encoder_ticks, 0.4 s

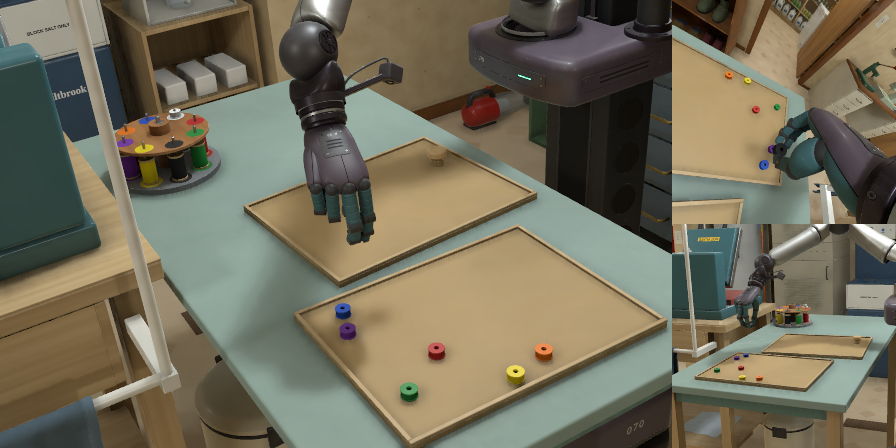R joints 8 60 49 74 -14 37 -50, 609 293 919, 0 0 -100, 28 96 0, 14, tips 15 32 124, 24 61 125, 6 62 125, -10 42 57, -22 42 52. Torso joints 677. Base. Camera 1058 1156 1501, -38 -77 -51, -87 49 -10
2143,2725,2601,2889,1884,2464,1476,14,15,32,124,24,61,125,6,62,125,-10,42,57,-22,42,52,677,0,0,2048

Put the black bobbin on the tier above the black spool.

2305,2685,2603,2979,1910,2430,1452,0,15,43,121,23,55,123,6,56,123,-11,42,56,-21,41,52,677,0,0,2048
